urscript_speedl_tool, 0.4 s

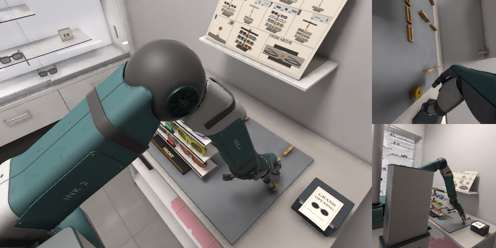R 271 641 367, 51 83 -24, 43 0 90, 29, tips 15 16 124, 15 77 125, 6 43 74. Base. Camera 712, -2 71 70, 100 3 0

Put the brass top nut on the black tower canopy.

speedl(in_tool([0.019, 0.005, 0.035, 0.00, 0.00, 0.00]), a=5)
rq_move(177)
set_thumb([0.000, 0.000, 0.000])
set_index([0.000, 0.000, 0.000])
set_middle([0.000, 0.000, 0.000])
set_base([0.000, 0.000, 0.000])
